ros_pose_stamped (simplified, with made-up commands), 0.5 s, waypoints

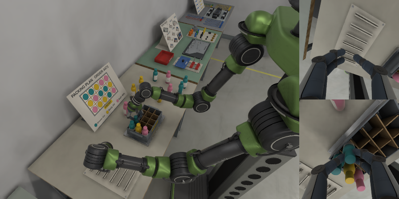R 585 -104 120, -2 -4 -100, -83 -56 4, 15, tips 0 -16 145, 12 17 147, -12 14 146. L 639 243 170, 0 0 -100, 6 -100 0, 19, tips 0 19 145, 12 -17 147, -12 -18 147. Base. Camera 411 588 1018, 9 -69 -71, -98 -17 4
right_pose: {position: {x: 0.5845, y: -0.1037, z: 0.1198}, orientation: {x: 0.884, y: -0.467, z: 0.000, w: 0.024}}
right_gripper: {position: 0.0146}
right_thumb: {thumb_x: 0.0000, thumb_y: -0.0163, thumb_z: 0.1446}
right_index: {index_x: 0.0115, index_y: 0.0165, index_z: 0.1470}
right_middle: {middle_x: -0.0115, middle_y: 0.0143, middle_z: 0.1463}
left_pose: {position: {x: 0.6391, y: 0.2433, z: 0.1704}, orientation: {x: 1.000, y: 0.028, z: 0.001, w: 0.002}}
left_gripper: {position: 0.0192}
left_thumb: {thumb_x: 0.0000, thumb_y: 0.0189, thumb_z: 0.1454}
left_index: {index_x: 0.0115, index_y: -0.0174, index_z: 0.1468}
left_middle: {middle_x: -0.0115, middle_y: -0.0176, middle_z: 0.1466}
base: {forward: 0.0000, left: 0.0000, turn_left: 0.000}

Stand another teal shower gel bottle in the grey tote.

right_pose: {position: {x: 0.5843, y: -0.1036, z: 0.1170}, orientation: {x: 0.884, y: -0.467, z: 0.001, w: 0.024}}
right_gripper: {position: 0.0179}
right_thumb: {thumb_x: 0.0000, thumb_y: -0.0184, thumb_z: 0.1447}
right_index: {index_x: 0.0115, index_y: 0.0188, index_z: 0.1470}
right_middle: {middle_x: -0.0115, middle_y: 0.0166, middle_z: 0.1464}
left_pose: {position: {x: 0.6392, y: 0.2434, z: 0.1703}, orientation: {x: 1.000, y: 0.028, z: 0.001, w: 0.002}}
left_thumb: {thumb_x: 0.0000, thumb_y: 0.0187, thumb_z: 0.1454}
left_index: {index_x: 0.0115, index_y: -0.0175, index_z: 0.1468}
left_middle: {middle_x: -0.0115, middle_y: -0.0168, middle_z: 0.1466}
base: {forward: -0.0001, left: -0.0001, turn_left: 0.000}
